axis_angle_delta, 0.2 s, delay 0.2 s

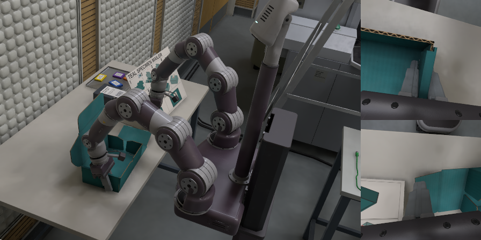R 401 -280 99, -2 16 -99, -23 96 16, 0. L 411 113 20, -31 -2 -95, -7 100 0, 14. Base. Camera -132 1134 1125, 23 -80 -55, -93 -35 11

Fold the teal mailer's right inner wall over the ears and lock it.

right position: 0.1 -2.4 -7.5; rotation: 0.05 0.13 -0.99 10.3
left position: -0.3 -0.1 -1.0; rotation: -0.14 0.98 0.12 2.8; gripper: 1.3
base: 0.0 0.0 0.0
